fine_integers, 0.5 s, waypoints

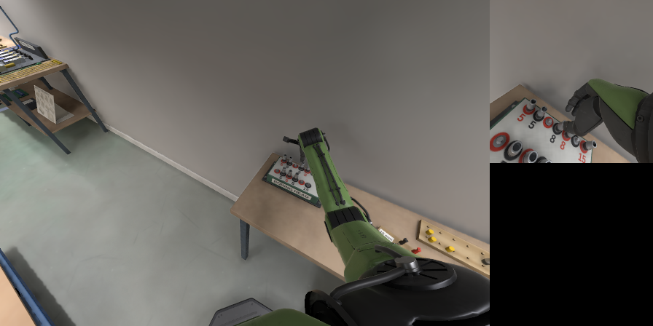R 600 -440 140, 1 -3 -100, 69 -73 3, 19, tips 15 30 124, 24 64 125, 6 64 125, -10 40 66. Base. Head -17 49. Camera 128 -22 755, 63 -20 -75, -30 -96 0
60029,-44022,13968,28910,11533,71,1891,1472,2985,12448,2381,6381,12544,606,6369,12533,-988,4046,6571,0,0,0,-3000,8499

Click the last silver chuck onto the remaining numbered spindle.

59780,-44225,13993,28907,11521,103,1873,1457,2996,12446,2381,6370,12542,603,6375,12530,-990,4045,6580,-2818,334,-2452,-2972,8503
